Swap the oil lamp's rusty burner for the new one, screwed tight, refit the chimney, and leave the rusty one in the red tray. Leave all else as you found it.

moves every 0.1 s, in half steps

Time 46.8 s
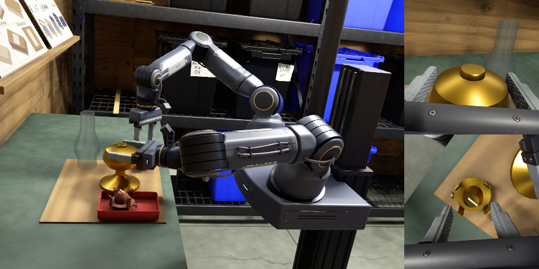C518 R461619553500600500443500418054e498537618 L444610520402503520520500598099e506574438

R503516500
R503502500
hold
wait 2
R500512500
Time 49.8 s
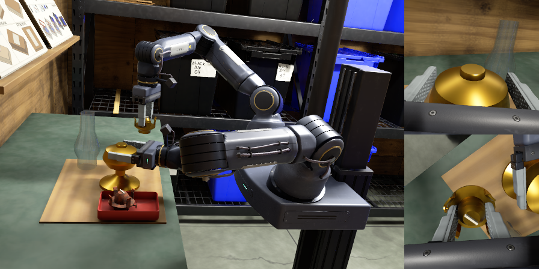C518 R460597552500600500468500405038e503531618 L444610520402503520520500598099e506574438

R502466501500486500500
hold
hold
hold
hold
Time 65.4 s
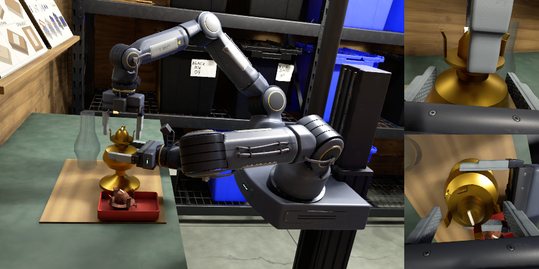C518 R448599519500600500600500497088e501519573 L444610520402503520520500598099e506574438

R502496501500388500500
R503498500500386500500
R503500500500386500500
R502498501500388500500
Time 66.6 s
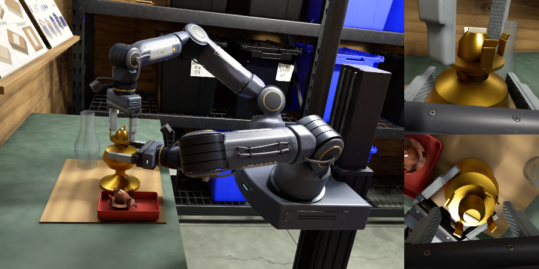C518 R448598519500600501430500572088e492530583 L444610520402503520520500598099e506574438

R502500501498388499500
R503502500498386499500e492514504
R502502501500386500500
R503500500500386500500
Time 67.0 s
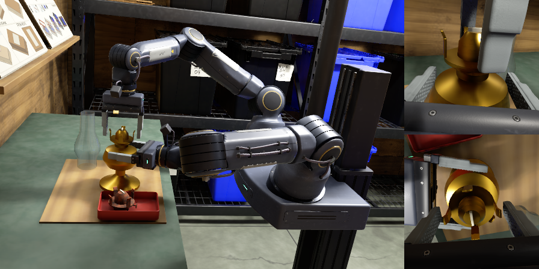C518 R448599519500600500401500487088e490533584 L444610520402503520520500598099e506574438

R502500501500388500460
R502500501500386500460
R502500501500398500460
R503500500500438500500
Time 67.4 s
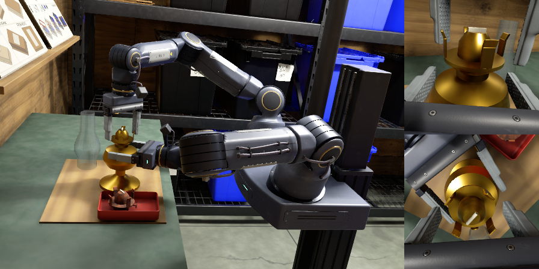C518 R448599519500600500433500425088e488537586 L444610520402503520520500598099e506574438

R503498500500478500462
R502498501
R502498501500500500460
R502500501500500500460
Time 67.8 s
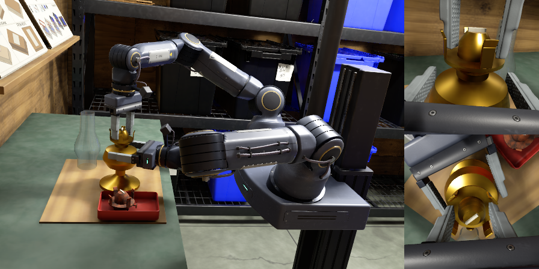C518 R448599519500600500448500414048e488537586 L444610520402503520520500598099e506574438

R502500501500500500460
R502498501500500500460
R502498501500500500461
hold
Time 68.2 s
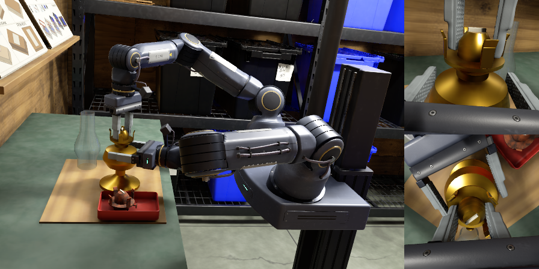C518 R448599519500600500448500414038e488538586 L444610520402503520520500598099e506574438

R502498501499510502500
R502498501500548500500
R502498501500586500500
R503498500500602500500
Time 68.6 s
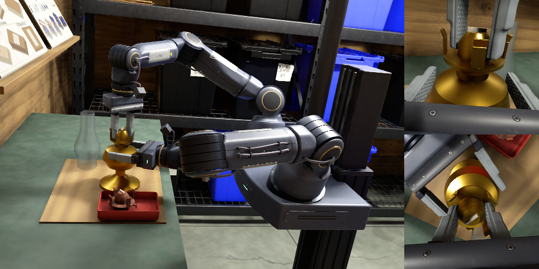C518 R448599519500600500423500436038e489536585 L444610520402503520520500598099e506574438

R502498501502604501500
R502498501502604501500
R503498503500606500500
R504498501500606500500
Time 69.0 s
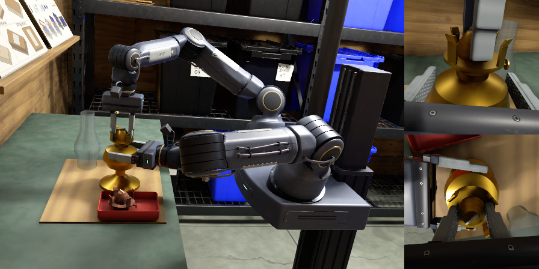C518 R448599519500600500400500507038e491532584 L444610520402503520520500598099e506574438

R504498501500606500500
R504498501500604500500
R504498501500606500500
R504498501500606500500
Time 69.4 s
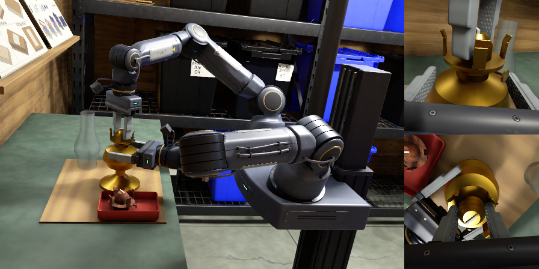C518 R448599519500600500426500567038e493529582 L444610520402503520520500598099e506574438

R504498501500606500500
R504498501501604498500
R504498501501606498500
R504498501500606500500
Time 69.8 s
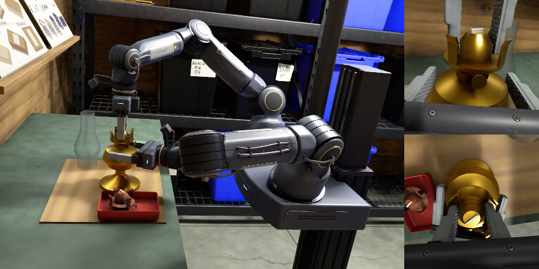C518 R448599519500600500503500600038e495525580 L444610520402503520520500598099e506574438

R504498501500608500500
R504498501500606500500
R504498501500606500500
R503498500500606500500
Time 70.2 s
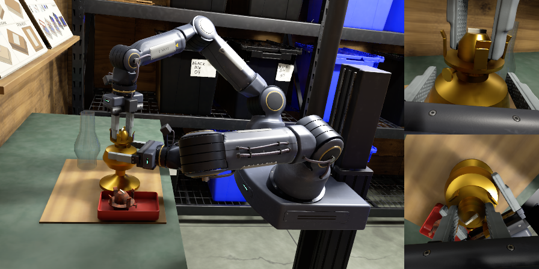C518 R448599519500600500572500569038e498522577 L444610520402503520520500598099e506574438

R503498500500608500500
R503498500500608500500e504496488
R503498500500606500500
R503498500500604500500
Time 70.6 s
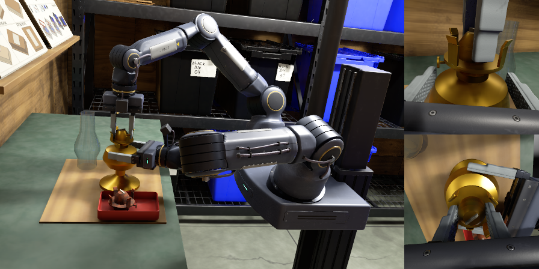C518 R448599519500600500600500498038e500520574 L444610520402503520520500598099e506574438

R503498500500596500500
R503498500500560500500
hold
hold
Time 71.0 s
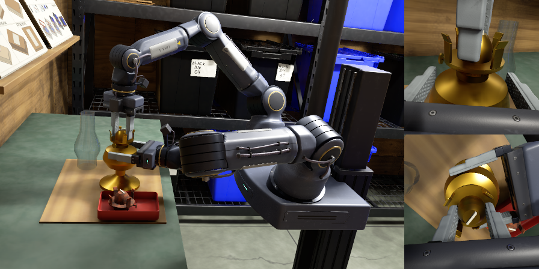C518 R448599519500600500590500456038e501519572 L444610520402503520520500598099e506574438

R504498501500504500516
hold
hold
hold
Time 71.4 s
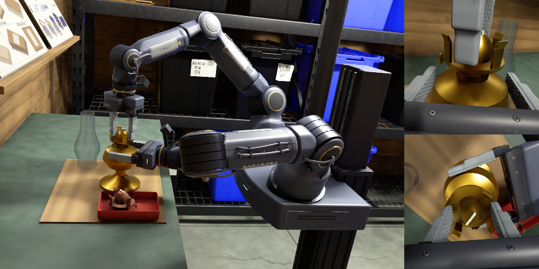C518 R448599519500600500589500455054e501518572 L444610520402503520520500598099e506574438

hold
R502486501
R502466501
R502450501
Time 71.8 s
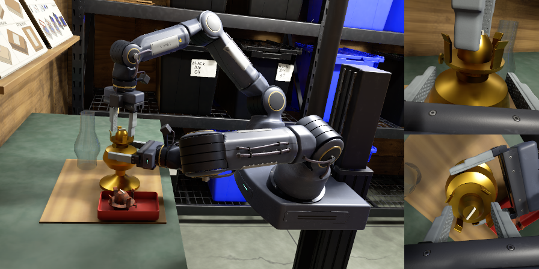C518 R448595519500600500589500454054e502518572 L444610520402503520520500598099e506574438

R502450501
R502464501500476500500
R502484501500438500500
R502496501500412500500
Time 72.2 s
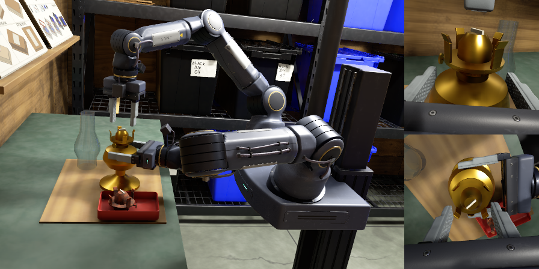C518 R448589519500600500598500482054e503517573 L444610520402503520520500598099e506574438

R502500501500404500500
R502498501500404500500
R502500501500404500500
R502500501500402500500
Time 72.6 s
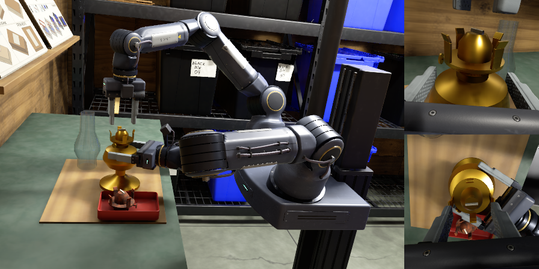C518 R448589519500600500586500550054e500519576 L444610520402503520520500598099e506574438

R502500501500402500500
R501496506502426504500
R497494510504458508500
R492490519507478513500
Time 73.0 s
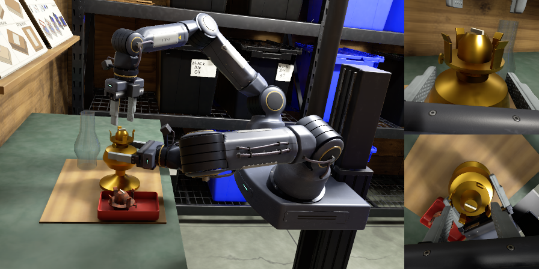C518 R447588520496600502556501583054e499520579 L444610520402503520520500598099e506574438

R486488530509480520500
R484486536510478526500
R483484537511476527500
R484484536513476526500
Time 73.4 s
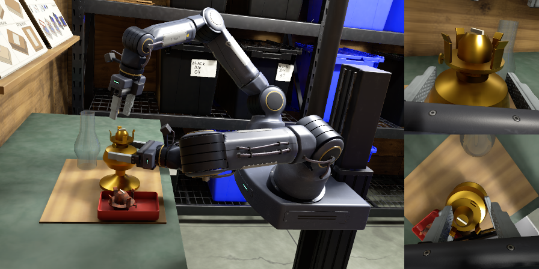C518 R443585527477597507540502592054e504515583 L444610520402503520520500598099e506574438

R482484535513474526500
R482486535510474526500
R482486535509476528508
R483488533507476529500
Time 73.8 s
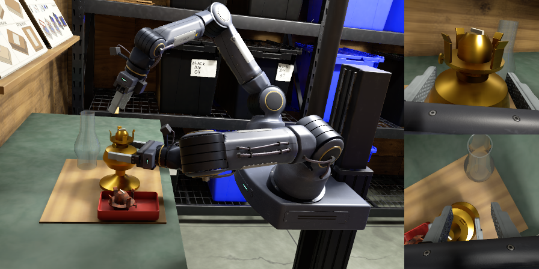C518 R439583535457590508522502597054e510510589 L444610520402503520520500598099e506574438

R485490531506476528517
R483494530503476528500
R483496530502476530508
R483498530499476530500
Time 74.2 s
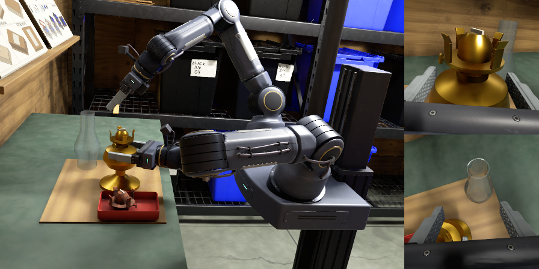C518 R435582541439579501504502600079e517506596 L444610520402503520520500598099e506574438

R484498529499476530509
R484498529499476530500
R486496527499476530507
R483506525500478528500
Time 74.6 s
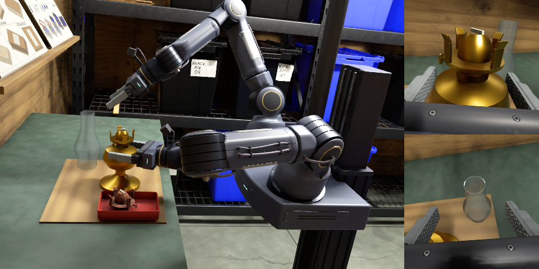C518 R431582547424564488486502599095e523504601 L444610520402503520520500598099e506574438

R478524521500480526500
R477538509499486517500
R477544502
R487530497
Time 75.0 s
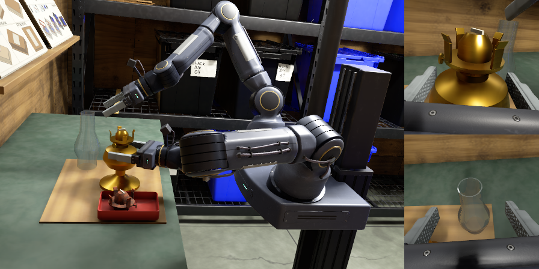C518 R426590549419556482478500598095e518508604 L444610520402503520520500598099e506574437

R494512498
hold
hold
R500498500
R490508497
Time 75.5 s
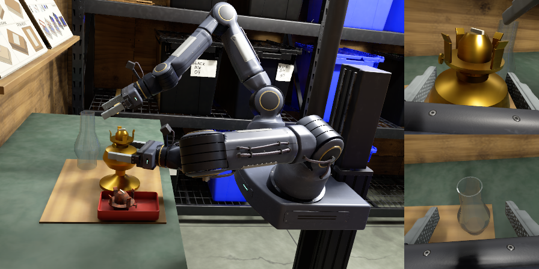C518 R426591548419556482478500598095e516510604 L444610520402503520520500598099e506574438

R475518493500500500495
R460530488
R452534486500500500480
R450536488
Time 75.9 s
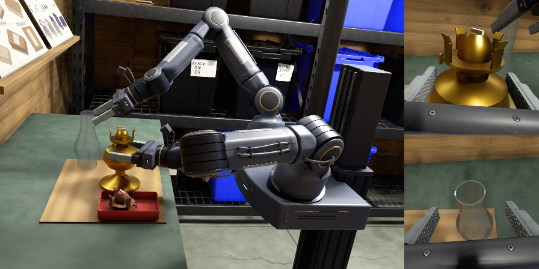C518 R418597546419556482478500598091e508515602 L444610520402503520520500598099e506574438

R455532489500500500474
R461526491
R472518493
R485510496
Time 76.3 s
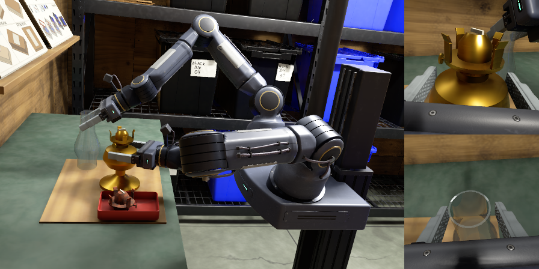C518 R409602544419556482478500598065e501522599 L444610520402503520520500598099e506574438

hold
R502498501
R503498503502500501471
R502498501
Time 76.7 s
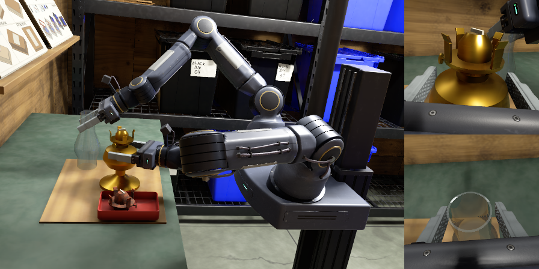C518 R409603544419556482478500598065e500523599 L444610520402503520520500598099e506574438

hold
hold
hold
hold
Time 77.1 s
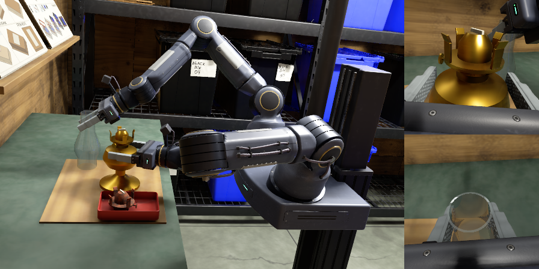C518 R408603544419556482478499598046e500523599 L444610520402503520520500598099e506574438

R503496500
R503478500
R503454500
R504424498
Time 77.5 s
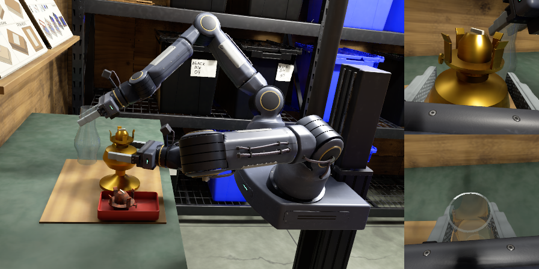C518 R409597544419556482478500598046e503520598 L444610520402503520520500598099e506574438

R508406496
R513396490
R520400485
R520420485
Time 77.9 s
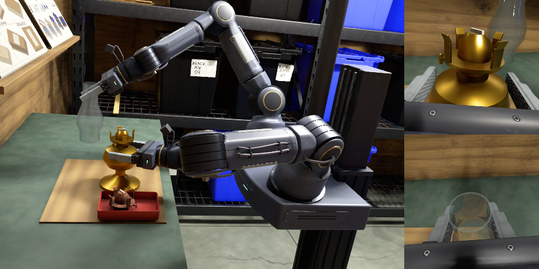C518 R411579542419556482478500598046e514509595 L444610520402503520520500598099e506574438

R516448490
R508474496
R504488498
hold
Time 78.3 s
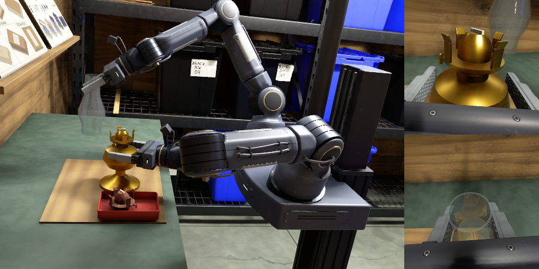C518 R413572541419556482478500598046e517507596 L444610520402503520520500598099e506574438

hold
R507480495
R512458492
R523430485499498502500
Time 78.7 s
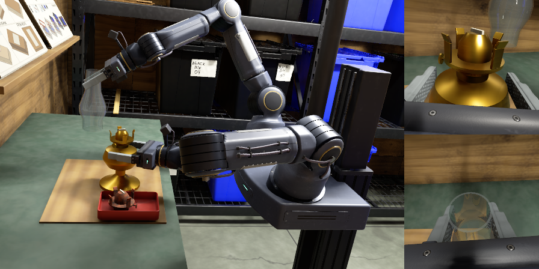C518 R414566540419556482478500598046e518506596 L444610520402503520520500598099e506574438

R532416477499496502500
R551424459500492500500
R567444443500484500500
R580470434500478500500
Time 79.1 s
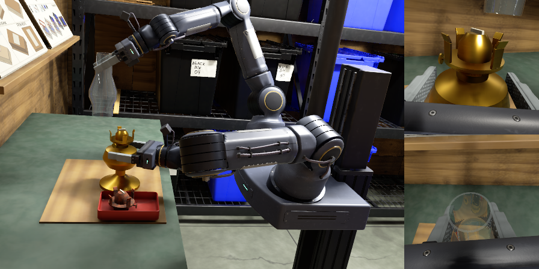C518 R425552530421555475470500595046e526502598 L444610520402503520520500598099e506574438

R584490432500476500500
R582498430500476500500
R572502440500480500500
R547512461498486499500
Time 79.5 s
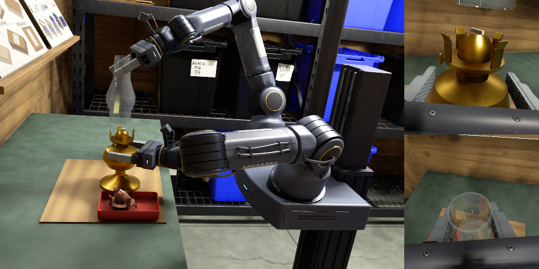C518 R441552517425556463455500590046e531499598 L444610520402503520520500598099e506574438

R521522484
R507518495500498500500
hold
hold
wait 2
